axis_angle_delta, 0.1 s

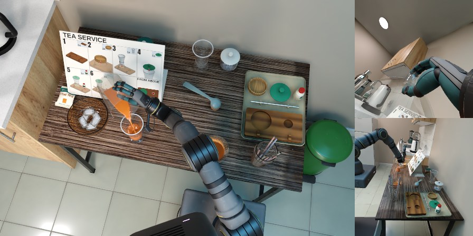R 439 479 303, 16 98 -13, 13 11 99, 39, tips 13 12 105, 19 63 105, 4 65 105. Base. Camera -26 163 1363, 36 8 -93, 19 -98 -1

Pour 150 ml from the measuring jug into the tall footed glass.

position: 0.0 0.0 0.0; rotation: 0.72 -0.69 -0.04 0.2; gripper: 2.4; thumb: 0.2 3.6 -1.2; index: -0.1 -2.3 -0.7; middle: 0.0 -1.0 -0.3
